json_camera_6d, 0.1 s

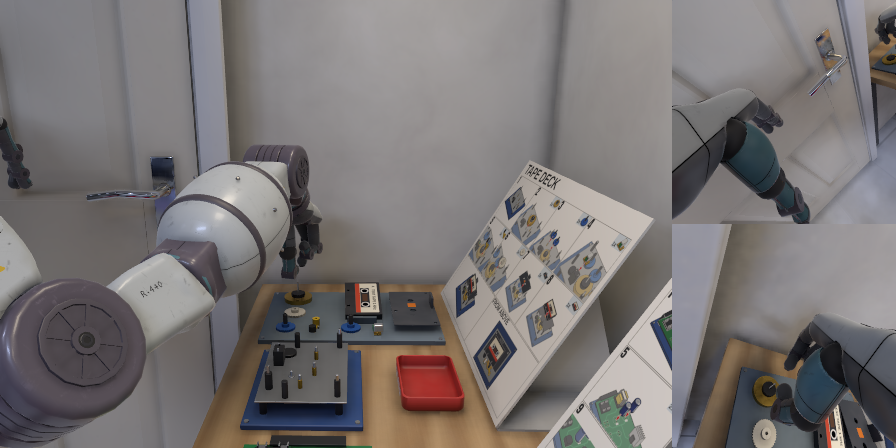R -66 87 1008, 3 94 35, 32 -34 88, 12, tips 24 35 133, 26 80 135, 9 54 93. L -548 -58 840, 1 96 27, -31 26 -91, 119, tips 21 13 152, 30 -130 154, 6 -130 154. Camera 1215, -1 -96 -26
{"right": {"position": [-0.066, 0.087, 1.008], "rotation": [-0.947, -0.085, 0.311, 0.321, -0.338, 0.885], "gripper": 0.012, "thumb": [0.024, 0.035, 0.133], "index": [0.026, 0.080, 0.135], "middle": [0.009, 0.054, 0.093]}, "left": {"position": [-0.548, -0.058, 0.840], "rotation": [0.949, 0.077, -0.304, -0.314, 0.255, -0.915], "gripper": 0.119, "thumb": [0.021, 0.013, 0.152], "index": [0.030, -0.130, 0.154], "middle": [0.006, -0.130, 0.154]}}

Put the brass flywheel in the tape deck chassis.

{"right": {"position": [-0.067, 0.093, 1.012], "rotation": [-0.947, -0.083, 0.311, 0.321, -0.340, 0.884], "gripper": 0.012, "thumb": [0.024, 0.035, 0.133], "index": [0.026, 0.082, 0.135], "middle": [0.008, 0.054, 0.093]}, "left": {"position": [-0.548, -0.058, 0.840], "rotation": [0.949, 0.077, -0.304, -0.314, 0.255, -0.915], "gripper": 0.119, "thumb": [0.021, 0.013, 0.152], "index": [0.030, -0.130, 0.154], "middle": [0.006, -0.130, 0.154]}}
